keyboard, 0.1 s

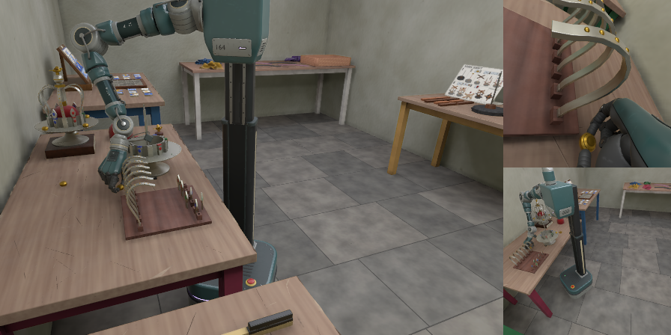R -445 554 1040, 0 100 3, -16 3 -99, 10, tips 17 30 106, 18 64 108, 6 45 63, -10 41 57, -21 40 52. Base. Camera 1308, 1 40 92, 100 -3 0

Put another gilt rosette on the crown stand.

> x10 little 0 1 -1
